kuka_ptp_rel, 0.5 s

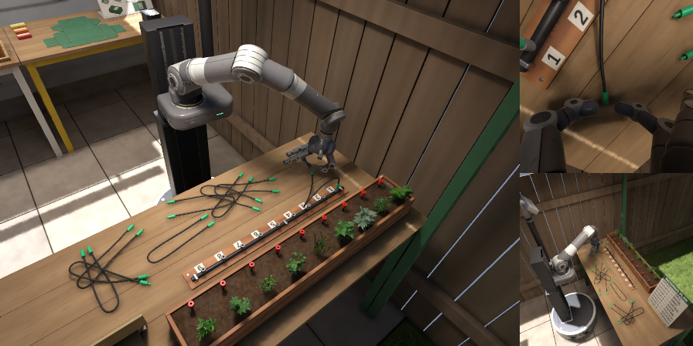R joints -14 58 42 90 150 -68 51, 500 381 863, -2 -12 -99, -74 -67 9, 23, tips 0 -24 157, 30 125 157, 0 23 160, -30 125 157. Torso joints 800. Base. Camera 1258 -405 1873, -59 39 -70, 52 85 4

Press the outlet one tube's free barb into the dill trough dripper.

PTP_REL {A1 0.95, A2 1.80, A3 0.56, A4 0.86, A5 -3.51, A6 1.91, A7 -4.86}
GRIP(17.0)
SET_thumb({thumb_x 0.0, thumb_y 1.9, thumb_z -1.1})
SET_index({index_x 0.0, index_y -2.1, index_z 2.1})
SET_middle({middle_x 0.0, middle_y -5.1, middle_z -1.9})
SET_ring({ring_x 0.0, ring_y -2.1, ring_z 1.0})
